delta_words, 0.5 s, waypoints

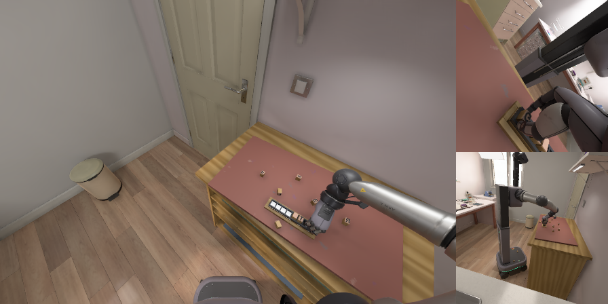R 291 582 178, -5 100 8, -57 4 -82, 9, tips 13 23 105, 13 51 105, 6 38 53, -8 36 47. Base. Head 0 48. Camera 1488, 0 74 67, 100 0 0

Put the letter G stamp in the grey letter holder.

R right 0 tipaway 0 open 5t500497500i500505500m500499503r500499503 B500500500
